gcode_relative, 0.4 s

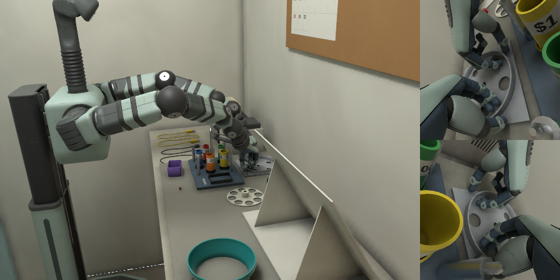R 621 -88 35, -6 -4 -100, 85 53 -7, 14, tips 13 27 104, 20 52 105, 5 54 105, -8 34 56. L 643 7 35, -3 7 -100, -50 86 7, 16, tips 13 -25 105, 20 -53 105, 5 -54 105, -9 -34 56. Base. Camera 280 -1307 620, 16 92 -35, 98 -18 -5

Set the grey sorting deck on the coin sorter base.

T1 G91 G1 X0.0 Y0.0 Z0.0 A0.0 B0.0 C0.0 S9.7
T1 M100 (thumb) -0.1 -2.7 0.8
T1 M100 (index) 0.5 -3.3 0.5
T1 M100 (middle) 0.0 -4.6 0.5
T1 M100 (ring) 0.5 0.0 0.7
T2 G91 G1 X0.0 Y0.0 Z0.0 A0.0 B0.0 C0.0 S6.0
T2 M100 (thumb) -0.1 -5.6 -0.3
T2 M100 (index) 0.2 5.8 -0.6
T2 M100 (middle) -0.1 5.6 -0.3
